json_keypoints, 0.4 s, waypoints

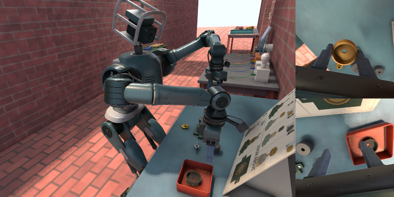R 512 -285 92, 0 0 -100, 11 -99 0, 66. L 418 89 161, 0 0 -100, 79 -61 0, 51. Base. Camera 619 -831 544, -50 76 -41, 84 53 -5
{"right": {"points": [511.5, -284.7, 211.7, 507.1, -242.6, 91.5, 516.1, -327.7, 91.9]}, "left": {"points": [418.0, 89.4, 280.9, 446.6, 67.3, 161.0, 390.1, 111.0, 160.8]}, "base": [0.0, 0.0, 0.000]}

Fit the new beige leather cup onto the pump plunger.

{"right": {"points": [511.2, -285.0, 211.7, 507.0, -242.6, 91.6, 516.1, -327.8, 91.8]}, "left": {"points": [369.7, -7.9, 287.2, 397.3, -29.7, 167.3, 342.0, 13.0, 167.1]}}
